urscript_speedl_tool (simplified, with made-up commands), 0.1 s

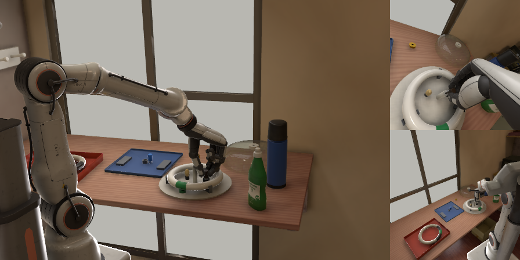R 18 610 1404, -1 100 -2, 86 2 51, 7, tips 21 50 176, 34 80 178, 9 76 177, -14 57 88, -30 57 79. Base. Camera 1433, -1 31 95, 100 3 0

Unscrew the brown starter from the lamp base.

speedl(in_tool([-0.007, -0.001, 0.000, -0.01, 0.01, -0.78]), a=5)
rq_move(255)
set_thumb([0.000, 0.023, -0.009])
set_index([0.000, 0.000, 0.000])
set_middle([0.000, 0.000, 0.000])
set_ring([0.001, 0.001, -0.013])
set_little([-0.007, 0.006, -0.011])
set_base([0.000, 0.000, 0.00])
